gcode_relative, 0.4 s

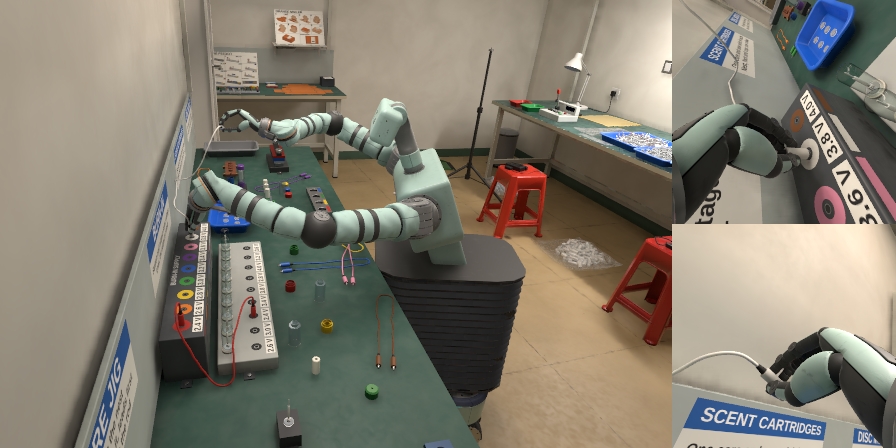R 756 -46 354, 88 28 -38, 46 -28 84, 7, tips 13 29 104, 20 48 105, 5 49 105. L 772 273 143, 33 7 -94, -46 88 -9, 4, tips 13 -32 104, 20 -50 105, 5 -47 105. Base. Camera 324 1381 747, 3 -89 -45, -100 -6 5

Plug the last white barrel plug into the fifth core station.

T1 G91 G1 X0.3 Y-1.2 Z-0.3 A0.0 B0.0 C0.0 S0.0
T2 G91 G1 X-2.9 Y-3.2 Z0.1 A5.3 B-5.9 C-0.5 S0.0
